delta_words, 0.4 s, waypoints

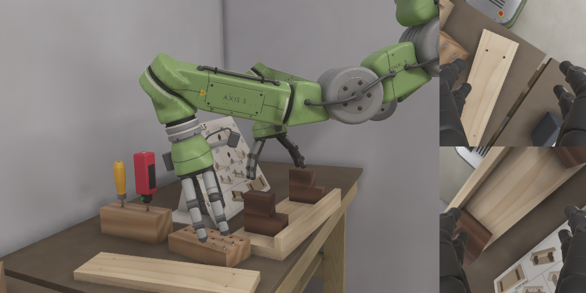R 147 268 1123, 15 99 -8, -96 12 -25, 126, tips 19 -74 146, 18 74 147, -18 74 147, -18 -74 146. L -23 252 707, 26 97 1, 3 0 -100, 120, tips 19 68 147, 18 -68 147, -18 -68 147, -18 68 147. Base. Camera 420, -1 17 98, 100 4 0

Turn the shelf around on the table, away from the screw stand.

R right 34 down 50 away 46 tipaway 6 cw 29 tipright 6t500500500i500501500m500500500r500500500 L right 0 open 1t500500500i500500500m500500500r500500500 B500500500
